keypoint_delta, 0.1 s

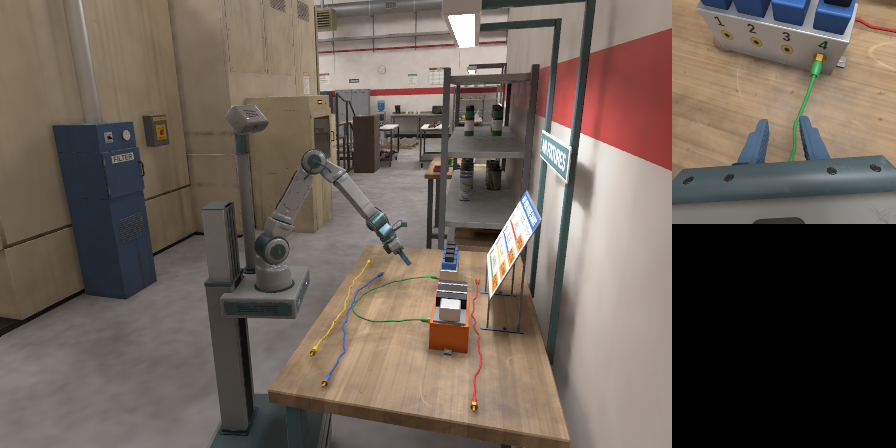R 281 692 1804, 59 81 5, 9 0 -100, 35. Base. Camera 800, -1 28 96, 100 3 0

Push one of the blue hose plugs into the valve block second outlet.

R468501507479502529504502534 B500500500
